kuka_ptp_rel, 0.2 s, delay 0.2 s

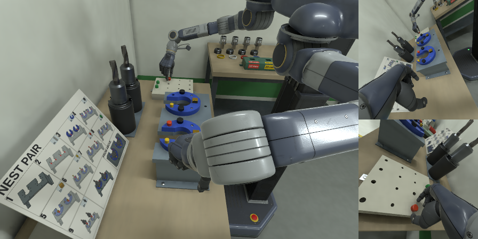R joints 69 69 -98 58 114 -69 -91, 474 -388 61, 0 0 -100, 34 94 0, 22, tips 15 21 124, 15 73 125, 6 43 74, -10 41 66, -21 39 60. L joints 96 94 -88 76 131 -93 -88, 344 477 291, 0 0 -100, -34 94 0, 34, tips 15 -13 124, 15 -80 125, 6 -44 74, -10 -40 66, -21 -39 59. Torso joints 619. Base. Camera 379 738 656, 1 -77 -64, -100 -5 3

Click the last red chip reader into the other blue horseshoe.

R: GRIP(14.7)
R: SET_thumb({thumb_x 0.1, thumb_y 1.6, thumb_z 0.0})
R: SET_index({index_x 0.1, index_y -3.3, index_z 0.0})
L: GRIP(33.5)
